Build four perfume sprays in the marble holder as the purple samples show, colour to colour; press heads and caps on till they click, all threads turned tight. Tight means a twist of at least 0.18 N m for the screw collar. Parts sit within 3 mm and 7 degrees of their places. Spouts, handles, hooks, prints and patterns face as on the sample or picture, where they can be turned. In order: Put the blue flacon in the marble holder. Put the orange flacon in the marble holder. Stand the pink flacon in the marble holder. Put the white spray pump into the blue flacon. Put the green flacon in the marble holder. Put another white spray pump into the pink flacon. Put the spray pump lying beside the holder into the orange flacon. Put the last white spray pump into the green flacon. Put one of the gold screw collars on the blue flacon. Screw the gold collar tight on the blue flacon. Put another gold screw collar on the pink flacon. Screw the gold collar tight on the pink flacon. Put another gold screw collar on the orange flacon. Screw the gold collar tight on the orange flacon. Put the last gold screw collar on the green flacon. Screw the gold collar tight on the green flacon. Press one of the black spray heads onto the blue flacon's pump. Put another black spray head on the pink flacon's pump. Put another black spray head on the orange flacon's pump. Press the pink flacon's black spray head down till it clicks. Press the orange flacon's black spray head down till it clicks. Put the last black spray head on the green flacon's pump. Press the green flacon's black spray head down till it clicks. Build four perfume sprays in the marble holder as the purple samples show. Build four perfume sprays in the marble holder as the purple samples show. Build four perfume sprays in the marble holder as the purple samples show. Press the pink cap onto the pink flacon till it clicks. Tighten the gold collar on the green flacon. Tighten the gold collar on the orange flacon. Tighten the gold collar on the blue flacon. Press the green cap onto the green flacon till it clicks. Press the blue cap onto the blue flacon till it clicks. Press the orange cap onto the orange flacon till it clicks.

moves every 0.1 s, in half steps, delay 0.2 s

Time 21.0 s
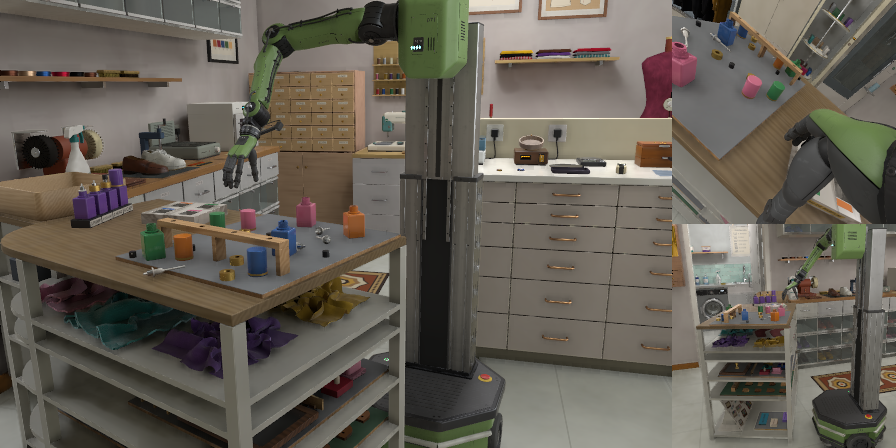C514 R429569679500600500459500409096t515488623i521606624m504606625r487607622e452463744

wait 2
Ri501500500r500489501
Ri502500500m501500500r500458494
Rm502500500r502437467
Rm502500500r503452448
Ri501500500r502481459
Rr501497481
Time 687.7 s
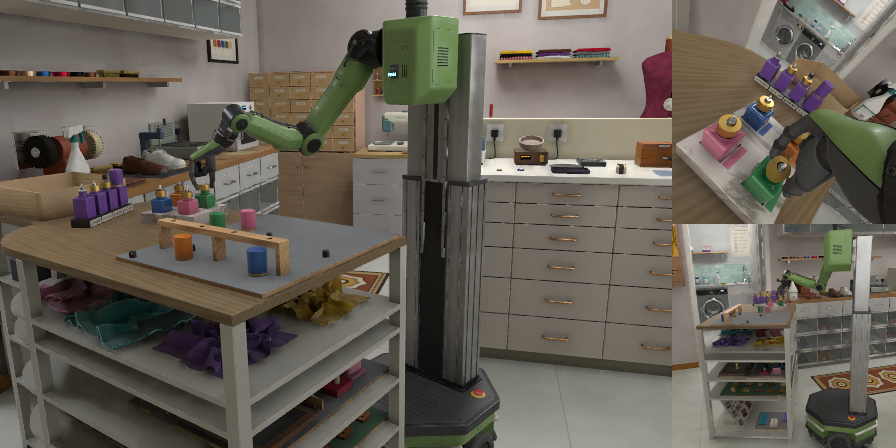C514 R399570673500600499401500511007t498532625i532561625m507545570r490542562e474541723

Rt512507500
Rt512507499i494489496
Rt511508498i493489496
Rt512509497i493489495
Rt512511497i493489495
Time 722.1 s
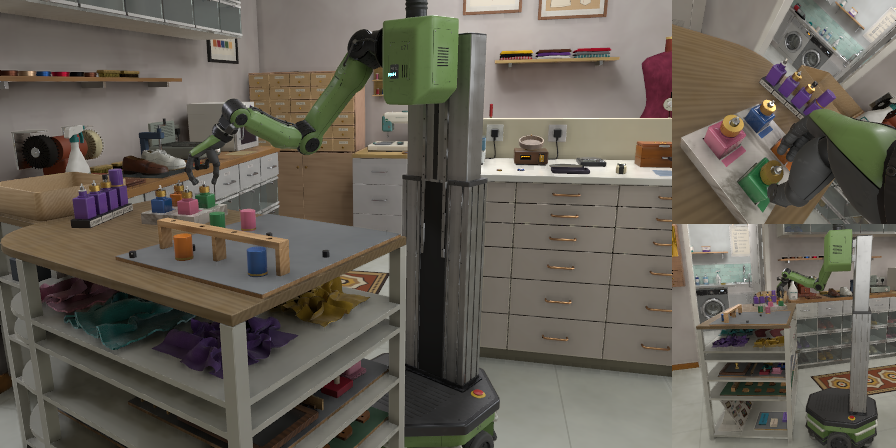C514 R400567673500600505400500503040t515519624i524574625m506573625r490541566e473540721

R503508500504490501500
R500508500504490501500t500502500i500498500m500499500
R500508497504490501500t500500501i500499500m500500501
R501508498506490499500t500500501
R501508498504492501500t500499500i500501500
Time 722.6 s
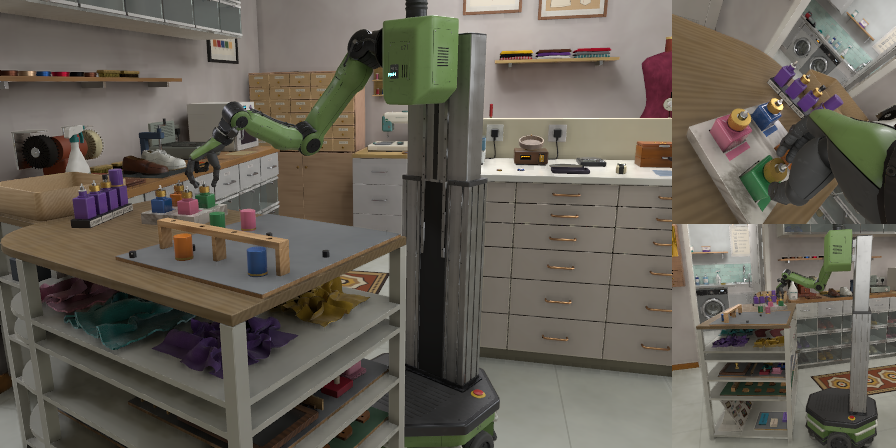C514 R400569672499600509400500494035t515522624i524571625m506571625r490541566e474541721

R500508500504492501500t500500499m500500499
R500508500504490501500
R501506498504490501500
R501504498504490501500
hold
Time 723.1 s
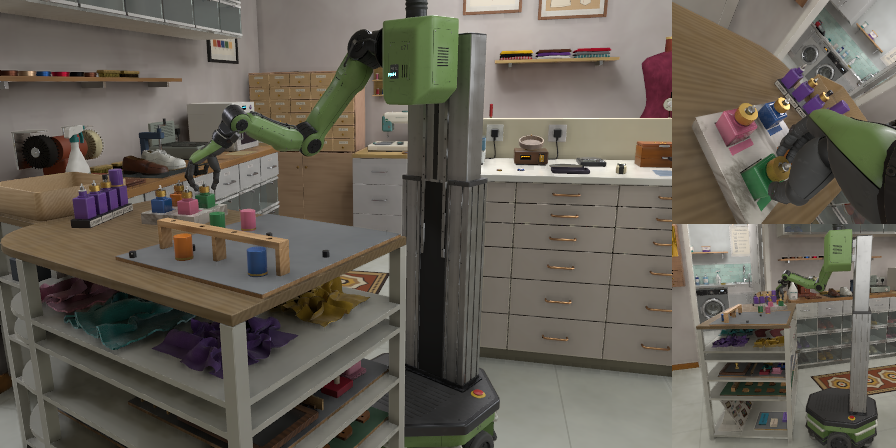C514 R400571672498599514401500486035t515522624i524571625m506571625r490541566e474541721

hold
R500500500500500500500
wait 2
Rt500506500i500493500m500494500
Rt500511500i500488500m500489500
Rt500511500i500492500m500489500
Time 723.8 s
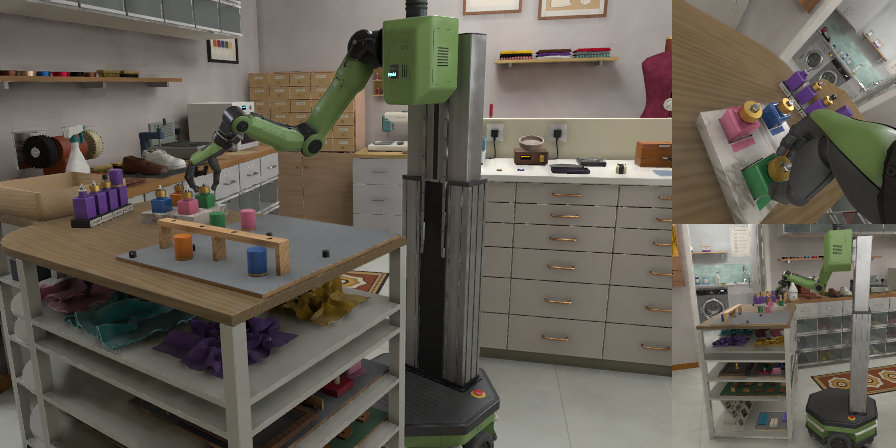C514 R400571672497599516402500482034t515522624i524571625m506571625r490541566e475542721

Rt500503499i499498499m500500499
R502502501t501514495i498494497m500497497r500500497
Rt503524491i498488495m499492495
Rt502519494i498489497m500492497r500500497
Rt502520494i498486497m500490497r500500497
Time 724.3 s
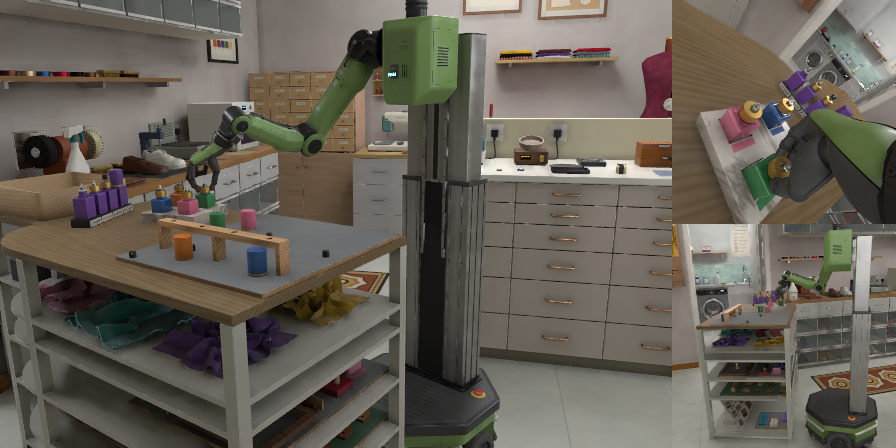C514 R400571672497599516402500482023t515529624i524566625m506566625r490541564e475542721

hold
Ri498486496r500500497
hold
Ri498487496r500501497
hold
R502500501
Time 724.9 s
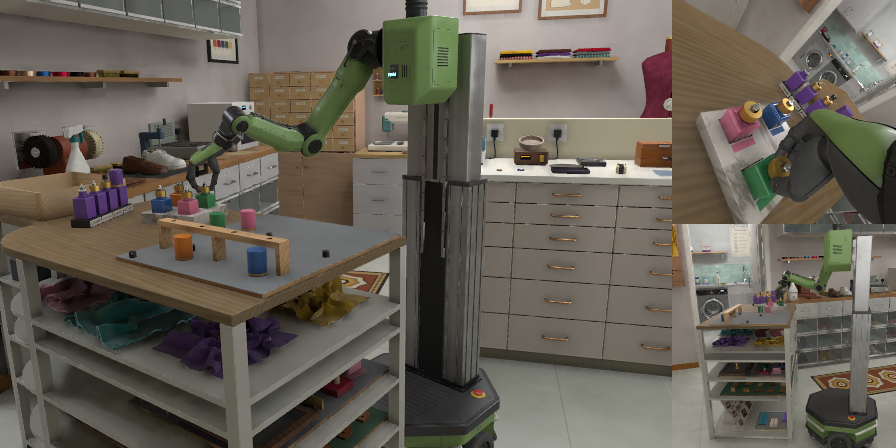C514 R400571672497599516402500482022t515529624i524565626m506565625r490541560e475542721

Rr500501498
hold
hold
hold
hold
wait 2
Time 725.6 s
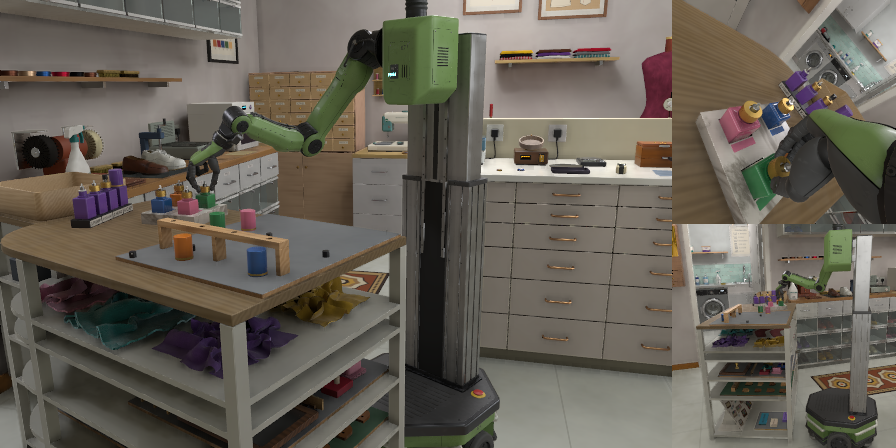C514 R400571672497599516402500482022t515529624i524565626m506565625r490542556e475542722

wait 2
R500500503494512498500
R499500504487526498500
R499500504481532499500t503522493m499490496r500501500
R499500504478534500500t505525491i497485495m499488495
R501500506478534500500t506528489i497484494m499487494
R501500506480534501500t507530488i497484494m500486494
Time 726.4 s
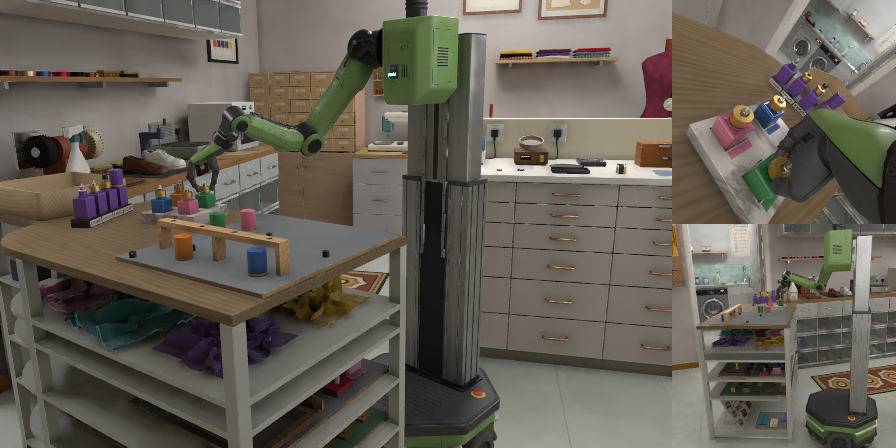C514 R400571672499600506400499498022t513529624i524565626m506565625r490543556e475542722

R501500506482528502500t508530488
R501500506486522502500t510530488
R502500504486518502500
R502502504488516504500
R500500503492510501500
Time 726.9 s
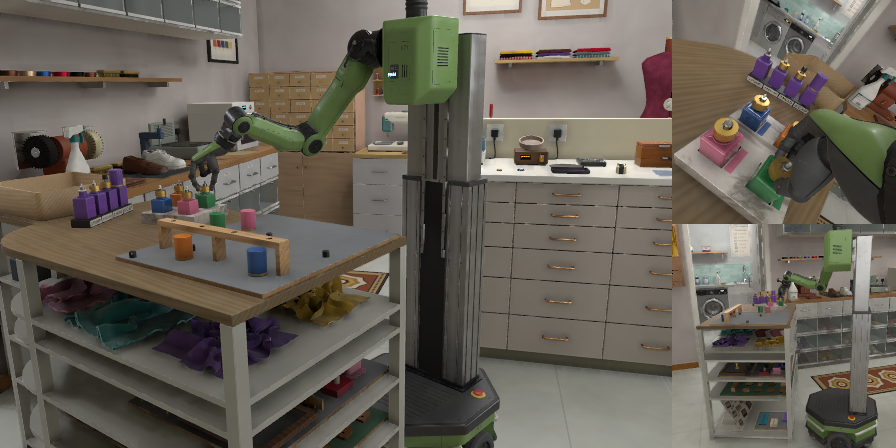C514 R400571673498600491402500522021t511529623i524565625m506565624r490543556e475542724

Rt511529488i497483494
hold
R500500500
Rt509522493i497487496m499489496
Rt503508498i499495499m500496499
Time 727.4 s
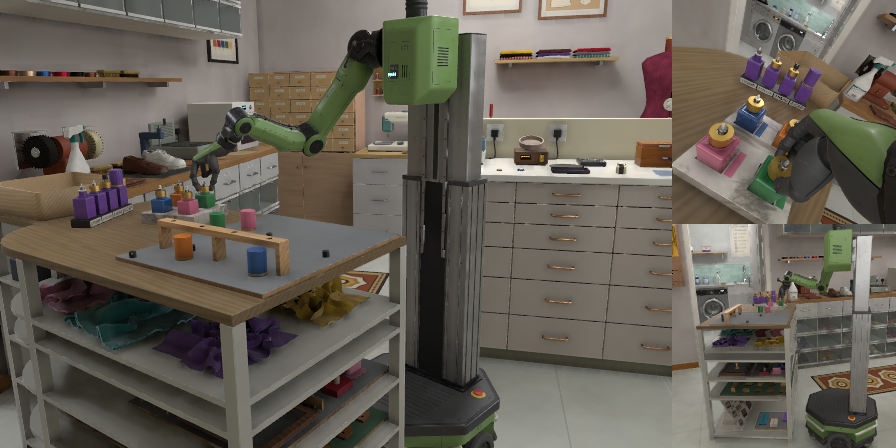C514 R400571673496599486404500528020t511530623i525565625m506565625r490543556e476542725

Rt500499500i500501500m500501500
Rt500498500i500502500m500502500
Rt500497500i500503500m500503500
Rt500496500i500503500m500504500
Rt502494500i499505499m500505500r500498504
Rt503495500r500499505
Rt503497501i499502500r500499505
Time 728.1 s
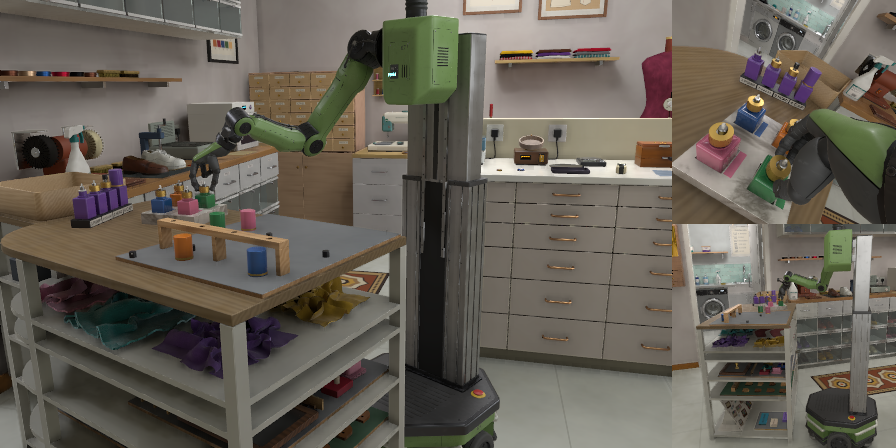C514 R400571673496599486404500528028t511526623i525569626m506568625r490543556e476542725

Rr500499505
Rr500499504
Rr500499503
hold
hold
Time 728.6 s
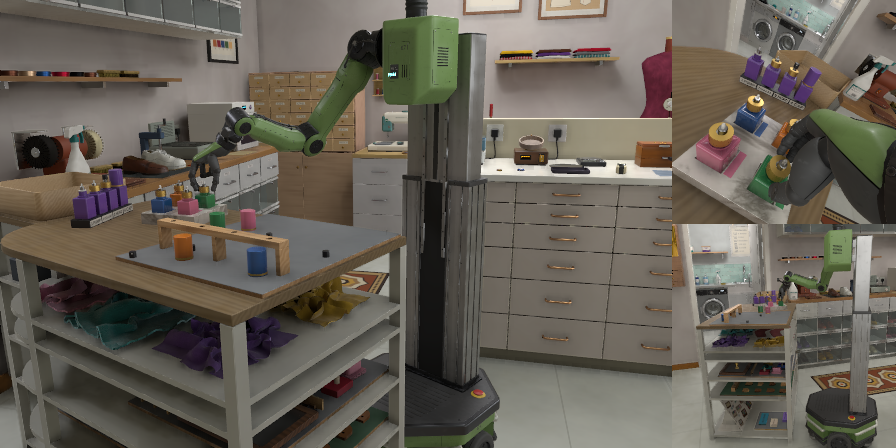C514 R400571673496599486404500528037t514521624i524573626m506572625r490541564e476542725

R500500497508490499500t501501500i500499500r500500501
R500500497515480496500
R501500496518476495500i500499500
R500500497517476497500t500501500
R500500497516476499500
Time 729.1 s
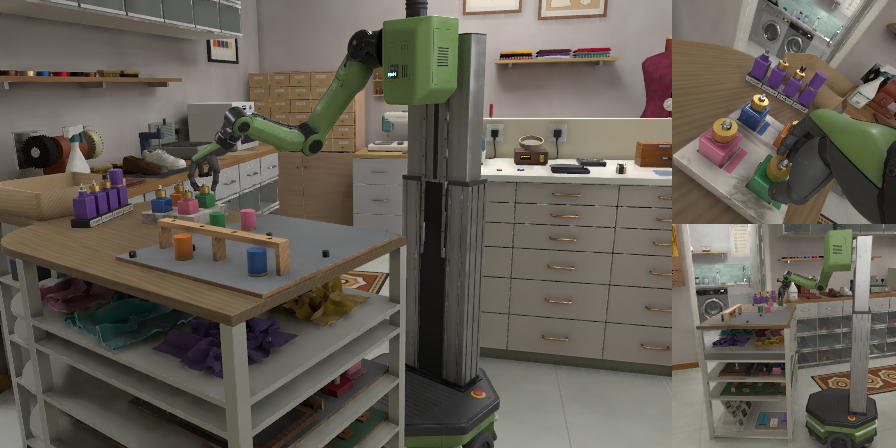C514 R400571673499600492402500520036t515521625i523572626m506572625r490540566e475542724

R500500497516476499500
R501500496516476499500
R501500496514476500500
R501500498513476502500
R501500498513476502500
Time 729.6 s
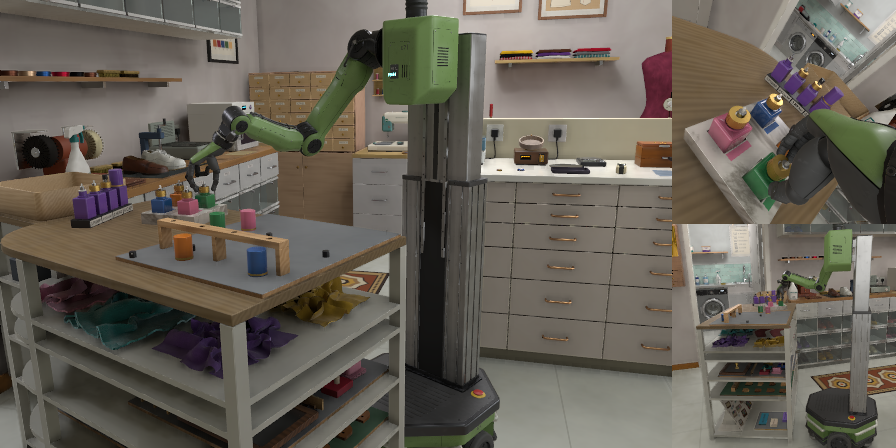C514 R400571672500600506400500498035t515522625i523572626m506572625r490540566e474541722

R501500498512482501500
R501500498507488500500
R501500498504494501500
hold
hold
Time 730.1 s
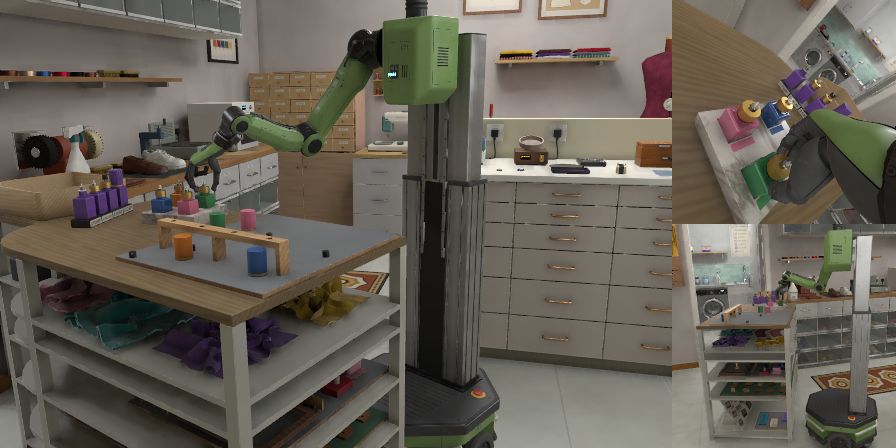C514 R400571672497599516402500483035t515522625i523572626m506572625r490540566e475542721

R500498497500500500500
R497498493
hold
R500500497499500502500
R501500498
hold
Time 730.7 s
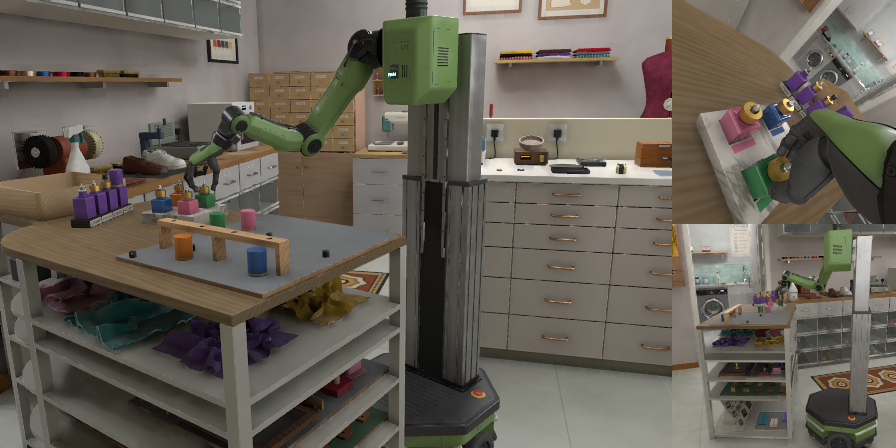C514 R399571672497599516402500482035t515522625i523572626m506572625r490540566e474542721

Rt500504500i500495500m500497501
Rt500512500i500488500m500489501
Rm500488500
Rt501507498i500497499m500498498r500500499
Rt502519493i498493497m499495496r500500497
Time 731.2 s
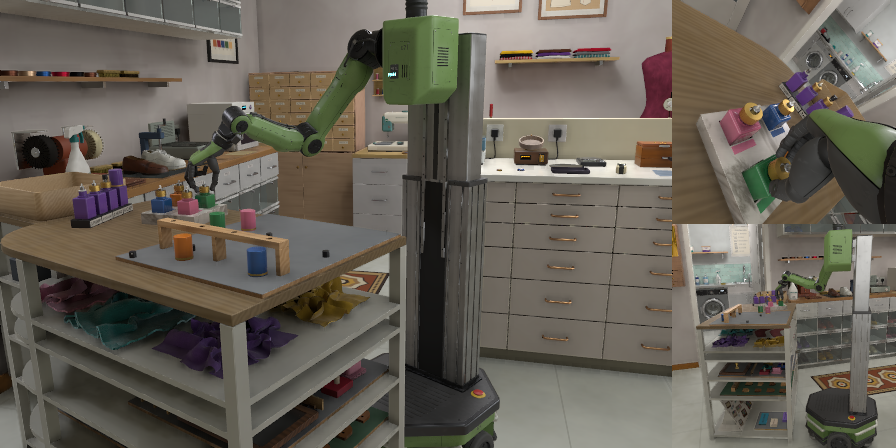C514 R400571671497599515402500482026t515526625i524566626m506568626r490540566e475542721

Rt503531487i498487494m499489493
R500500500500500500500t503530488i498484494m499487494r500500497
Rt503530488i497482494m500485494r500500497
hold
Rt504530488r500501497
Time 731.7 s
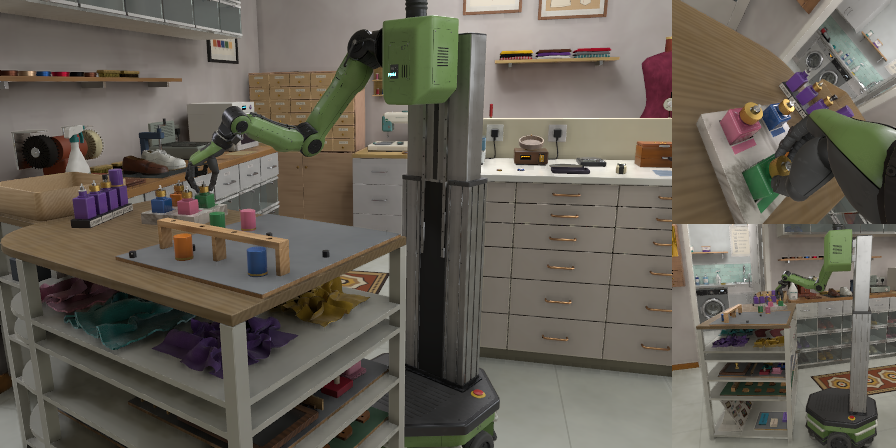C514 R400571671497599515402500482021t515530624i524566625m505566625r490541563e475542721

hold
R500498500498502499500r500501497
R500498503494514498500
R501500506487526498500
R500500507481532499500r500501498
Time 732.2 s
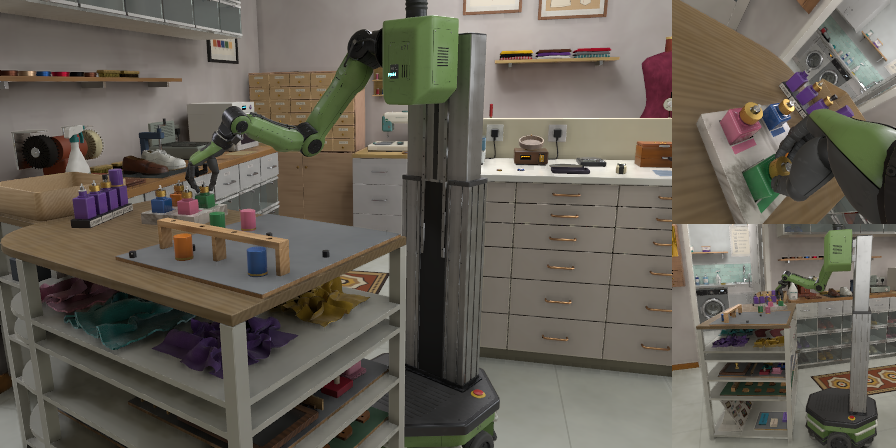C514 R400571671497599515402500482021t514530624i523565625m506566625r490542558e475542721

R500500507480534501500
R500500507480534501500
R500500507480532501500t509531487
R500500507482528502500
R501500506483522503500
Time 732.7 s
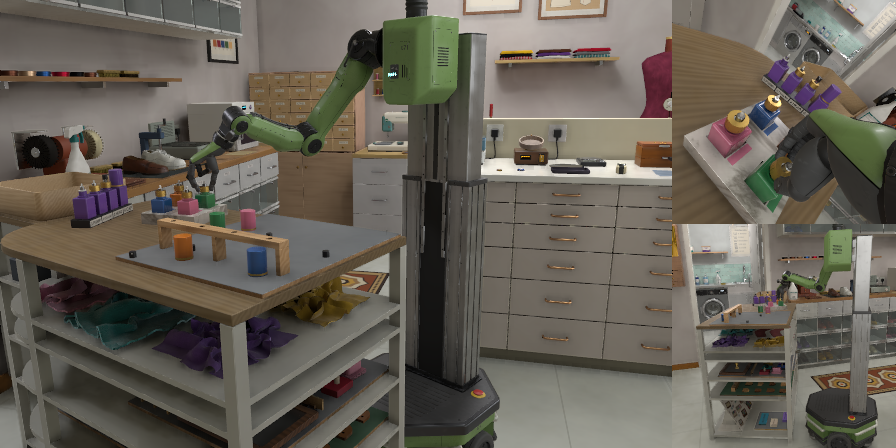C514 R400571672500600500400500508021t510530624i524564625m506566625r490543556e475542722

R501500506486518502500t513531487
R501500506489516502500
R501500506492512501500
Rt515531487m499484494
hold
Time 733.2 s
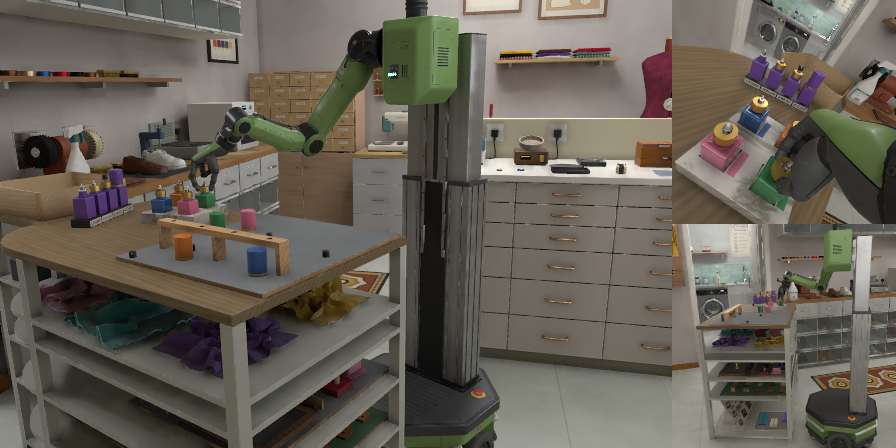C514 R400571672496599487403500526020t509530623i524564625m507567625r490543556e476542725

hold
Rt509516495i498492497m499492497
Rt499500500i500499500m500499500
Rt500499500i500502500m500501500
Rt501498500i500503500m500503500
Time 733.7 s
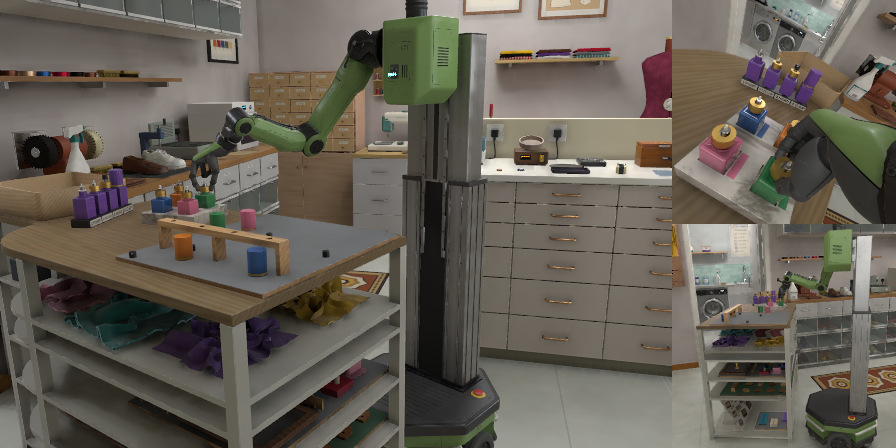C514 R400571672495599485404500528021t509530623i524564625m506567625r490543556e476542725

Rt501498500i500504500m500504500
Rt502493500i500506500m500506500r500499502
Rt504494500i499505500m500503500r500499505
Rt505496500m500501500r500499506
Rm500499500r500499506
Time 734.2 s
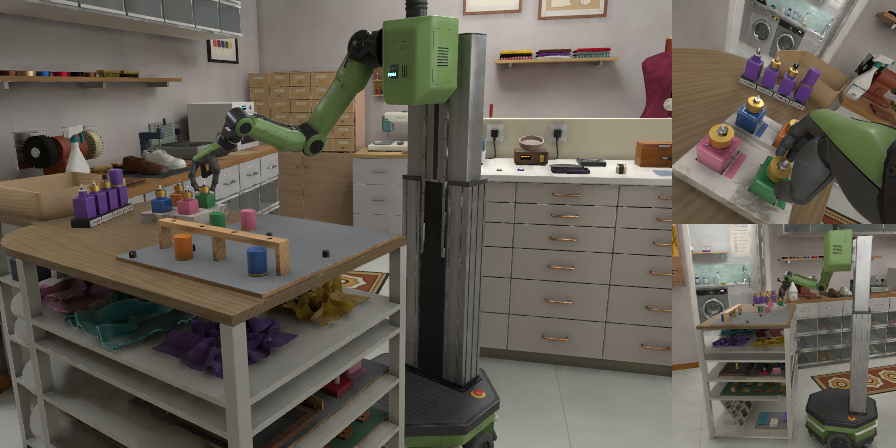C514 R400571673496599485404500529034t510523624i524571625m506573625r490542557e476542725

R500500500t502500501r500499505
hold
Rt501500500
Rt501500500r500500501
hold
hold
